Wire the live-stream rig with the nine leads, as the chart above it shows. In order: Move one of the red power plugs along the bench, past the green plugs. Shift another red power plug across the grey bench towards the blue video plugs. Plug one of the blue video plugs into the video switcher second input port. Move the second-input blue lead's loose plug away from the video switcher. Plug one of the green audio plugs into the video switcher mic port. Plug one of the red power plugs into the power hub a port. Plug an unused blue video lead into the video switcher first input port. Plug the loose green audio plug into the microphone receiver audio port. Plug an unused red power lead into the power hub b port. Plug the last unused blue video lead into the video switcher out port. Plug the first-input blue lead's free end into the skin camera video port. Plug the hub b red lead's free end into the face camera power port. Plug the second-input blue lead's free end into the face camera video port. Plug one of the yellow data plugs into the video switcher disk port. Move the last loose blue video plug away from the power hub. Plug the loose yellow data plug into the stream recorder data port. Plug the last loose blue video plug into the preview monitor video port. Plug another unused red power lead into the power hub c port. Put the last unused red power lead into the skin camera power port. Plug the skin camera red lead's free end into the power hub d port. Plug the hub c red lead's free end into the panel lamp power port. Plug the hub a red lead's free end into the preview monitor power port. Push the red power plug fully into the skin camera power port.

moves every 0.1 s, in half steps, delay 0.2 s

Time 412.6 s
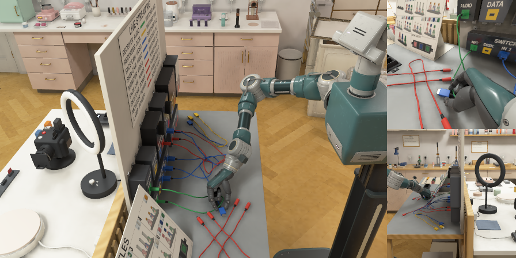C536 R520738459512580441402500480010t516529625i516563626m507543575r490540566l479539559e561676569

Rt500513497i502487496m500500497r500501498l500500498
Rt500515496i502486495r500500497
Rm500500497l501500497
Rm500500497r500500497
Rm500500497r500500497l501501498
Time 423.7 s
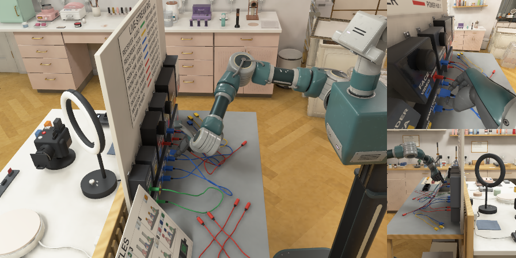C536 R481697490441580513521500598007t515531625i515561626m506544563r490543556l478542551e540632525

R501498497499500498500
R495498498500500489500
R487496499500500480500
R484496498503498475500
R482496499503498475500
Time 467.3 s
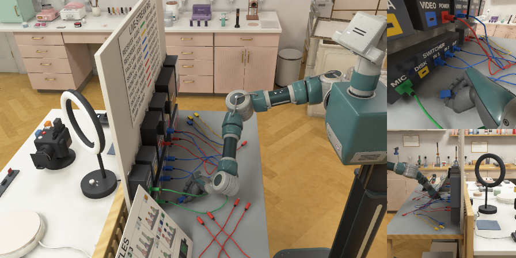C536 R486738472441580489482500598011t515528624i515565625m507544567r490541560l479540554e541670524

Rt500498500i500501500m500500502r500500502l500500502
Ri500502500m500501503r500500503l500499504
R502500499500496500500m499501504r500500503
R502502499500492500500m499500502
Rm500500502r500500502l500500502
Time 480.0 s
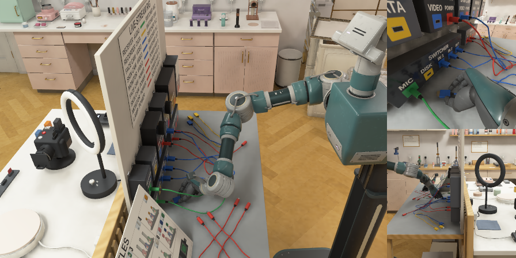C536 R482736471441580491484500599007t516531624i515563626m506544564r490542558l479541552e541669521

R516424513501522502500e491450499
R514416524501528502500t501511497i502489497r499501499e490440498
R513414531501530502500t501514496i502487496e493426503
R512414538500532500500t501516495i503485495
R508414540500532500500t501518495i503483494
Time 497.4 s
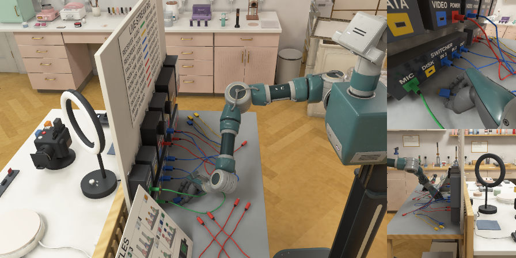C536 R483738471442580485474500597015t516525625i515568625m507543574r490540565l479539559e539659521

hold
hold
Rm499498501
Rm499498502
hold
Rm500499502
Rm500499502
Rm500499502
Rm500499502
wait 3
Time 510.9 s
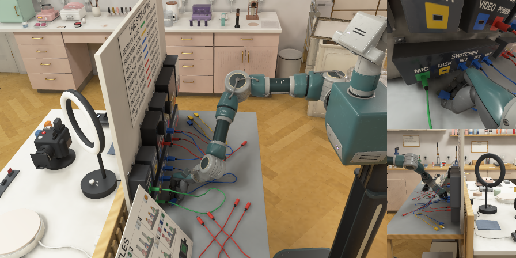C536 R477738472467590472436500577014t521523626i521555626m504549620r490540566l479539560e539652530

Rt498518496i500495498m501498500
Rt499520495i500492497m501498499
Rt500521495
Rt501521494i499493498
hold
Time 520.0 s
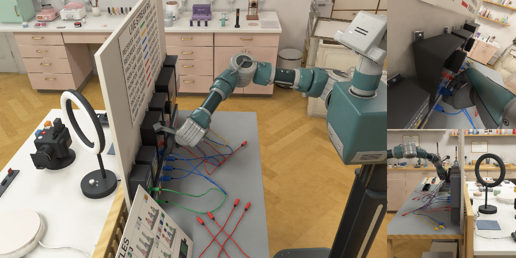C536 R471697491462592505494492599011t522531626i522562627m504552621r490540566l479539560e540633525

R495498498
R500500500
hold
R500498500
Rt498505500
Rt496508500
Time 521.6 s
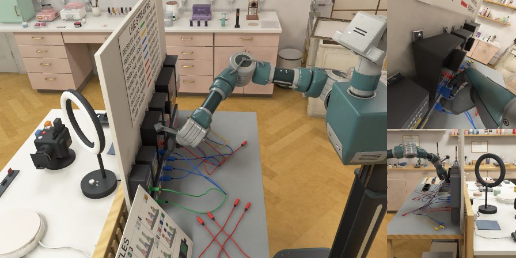C536 R472697490461592505493492599026t525522624i522569628m505558621r490540566l479539560e540633526

hold
Rt499500501i500501500m500500501
Rt498501500i500503499m501495500
Ri500504499m501494500
hold
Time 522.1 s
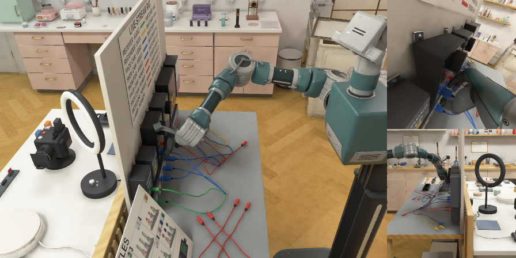C536 R471697491461592505494492599030t524522625i522569627m503566625r490540566l479539560e540633526

Rt499500500i499500499
R503498497m500499500
Rm500499500
hold
Rm500498500
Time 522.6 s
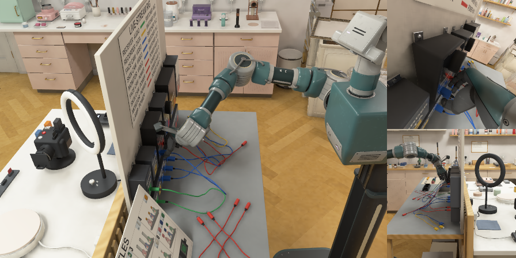C536 R471696491461592505494492599028t522523625i521571626m504560625r490540566l479539560e540632526

hold
R510484498m500497499
R526458496m500497498
R548440500
R570438506500502500500m500501500e519446531
R570456532498508501500m500502501e526442541
R550480568499514503500
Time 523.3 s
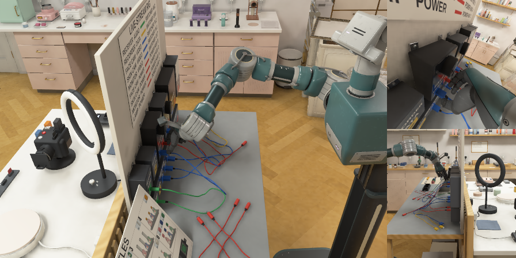C536 R476689490461592505493492599026t522523625i521571625m504557624r490540566l479539560e541627529

R531498595498520501500
R520504606498522501500
R519502607499522503500
R520500604499520503500
R519498603499520503500
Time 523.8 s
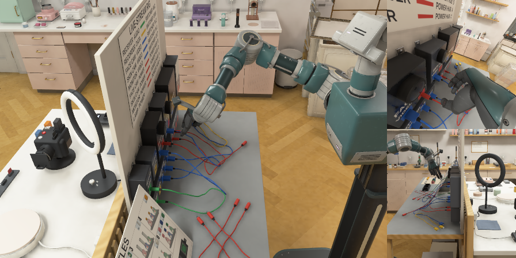C536 R488684510460591508507494600027t522523625i521571625m504559625r490540566l479539560e548619546

R517500603499520503500
R518500605499522503500
R518500605499522503500e538506556
R519500603501522502500
R519498603501520502500
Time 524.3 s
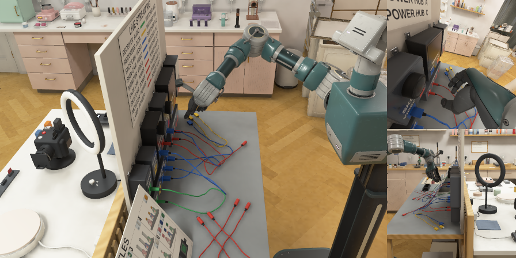C536 R492684538460590514525496597027t522523625i521571625m504559625r490540566l479539560e558621565

R517502603500520504500
R517508603500520504500
R517524597501520502500
R515546587501518502500
R513566577502516504500
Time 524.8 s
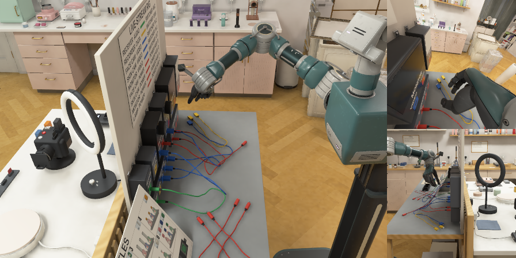C536 R496685567461590521543498590027t522523625i521571625m504559625r490540566l479539560e569624579

R514578570502514504500
R512582566501514502500
R512582566499514503500e503546512
R511580563499512503500e505554513
R509580559502512504500e501556508
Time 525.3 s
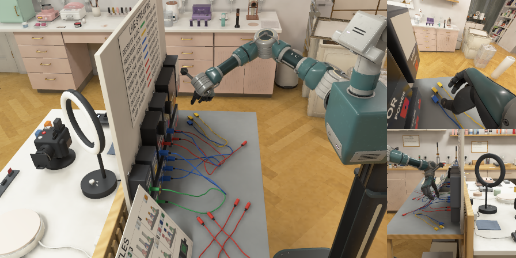C536 R498701587462589526555499584027t522523625i521571625m504559625r490540566l479539560e573634585

R505574548501510502500e493544499
R496564532e483532490
R494542516e485524491
R497518503
R502502499
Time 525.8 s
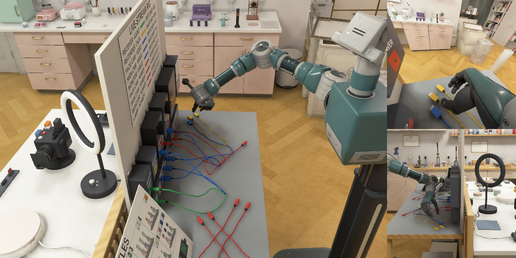C536 R499724604464588530564500577027t522523625i521571625m504559625r490540566l479539560e572645586

hold
hold
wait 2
R499498498
hold
hold
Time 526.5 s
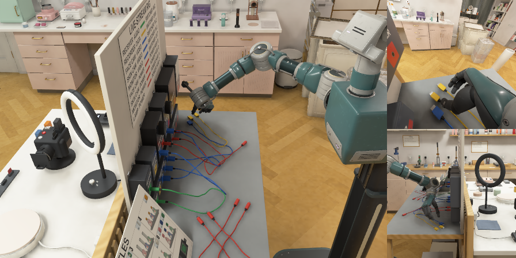C536 R498726604464588530563500577027t522523625i521571625m504559625r490540566l479539560e571647585

hold
Ri501495501m500491496
hold
Rm500491496
Ri500493499
Ri500493499
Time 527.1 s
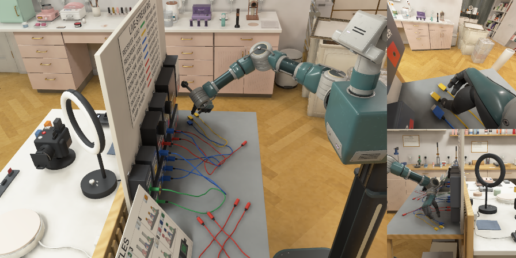C536 R498726604464588530563500577022t522523625i522567626m504552622r490540566l479539560e571647585

hold
hold
hold
hold
R506508515500510500500
R506518530500518500500
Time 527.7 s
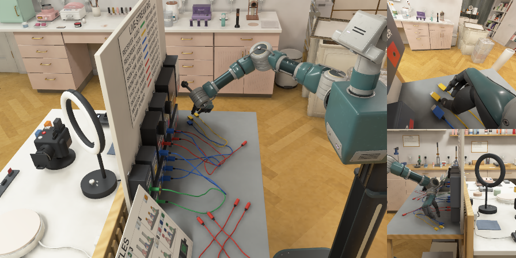C536 R498726604464588530563500577016t522523625i522559625m504549620r490540566l479539560e571647585

R507526538499522498500
R507526538497522499500
R508528529497518499500
R505526517500512500500
R502514506
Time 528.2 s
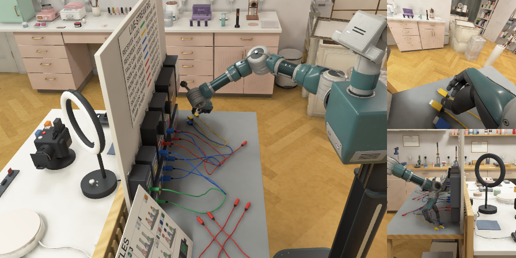C536 R499731611469589533573500569016t522523625i522559625m504549620r490540566l479539560e568651582

hold
R504498498500500500500
R504498498
hold
R502502499
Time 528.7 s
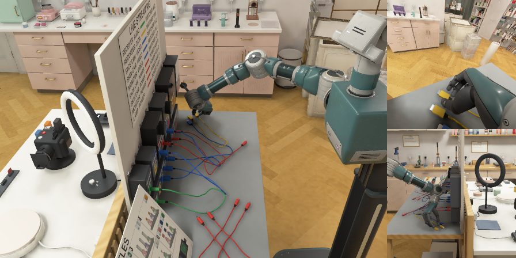C536 R500735615471589535578500563016t522523625i522559625m504549620r490540566l479539560e566654581

R502508499
R502512499
R504512498
R504508498
R504504498
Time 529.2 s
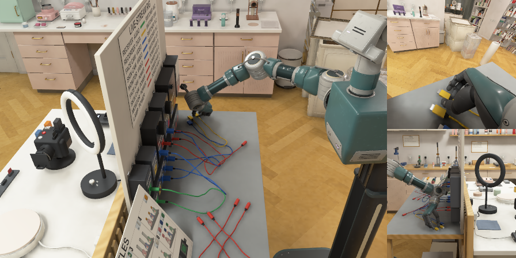C536 R499737615471589535578500563016t522523625i522559625m504548620r490540566l479539560e566655580

R501502497m501500500
R501502497
hold
Rm500501502
Rm500499500
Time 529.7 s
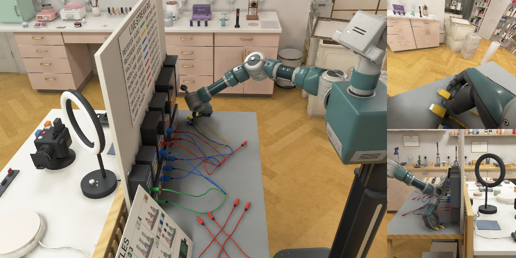C536 R500738615471589535578500563015t522523625i522559625m505547619r490540566l479539560e565656580

Rm500498499
Rm500498498
Rm500498497
Ri499500500
Rt498498501m499500500
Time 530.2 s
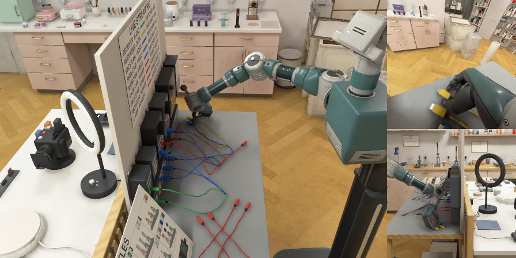C536 R499739615471589535578500563014t522523625i522559625m505546618r490540566l479539560e565656580

Rt498497501m499502502
Rt499497501m499502503
Rt500495501m500501501
Rt501494501
Rt501493500m501500499
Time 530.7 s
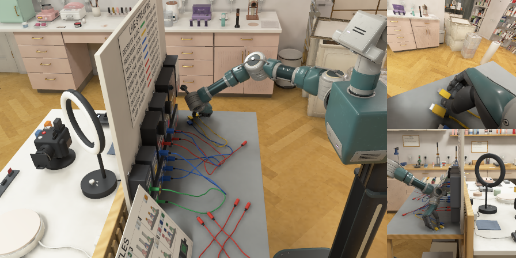C536 R500739615471589535578500563015t522523625i521559625m504546619r490540566l479539560e565656580

Rt501494500
Rt501496500
Rt501500500
R504500498502500499500t499506499i501500500
R503500497504500494500t498507499
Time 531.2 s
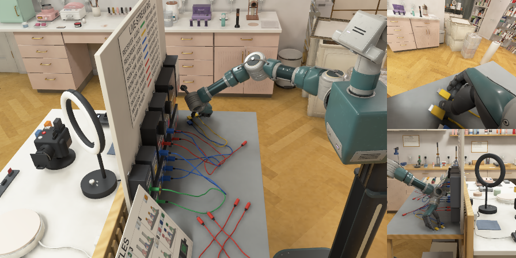C536 R499739615471589535578500563022t524515626i521559625m505546618r490540566l479539560e565656580

R501500497506500493500t497507499i501501500
Rt495509499
Rt493509499i499500500
R507500501501500497500
Rt495503500
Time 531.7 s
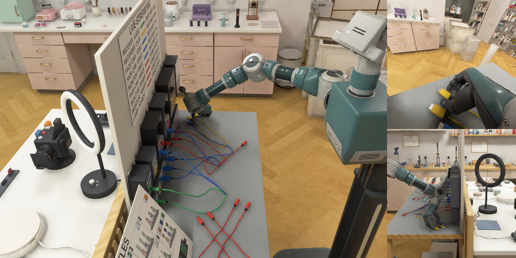C536 R499739615474589537577496563016t524522625i522560625m505546618r490540566l479539560e564656578

Rt497500501m499499501
Rt499498501m500498501
Rt501495501m500497500
Rt501491501
Rt501488500m500499498
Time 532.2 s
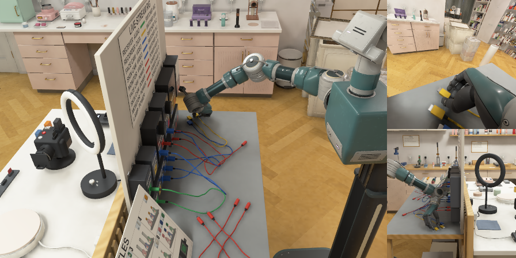C536 R499738615474589538577495563012t522525625i521559625m504546619r490540566l479539560e564656578

Rt501486500
R499500498t500487500m500502500
R500500496t500492500
Rt499501501
Rt498510501
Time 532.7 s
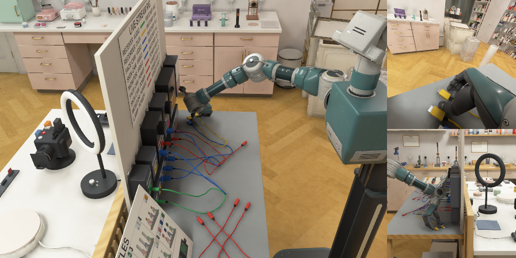C536 R500738616475589538577495563025t525512625i521559625m505545617r490540566l479539560e564657578

Rt495509500
Rt493508500
Rt492505500
R504500500t492503500
hold
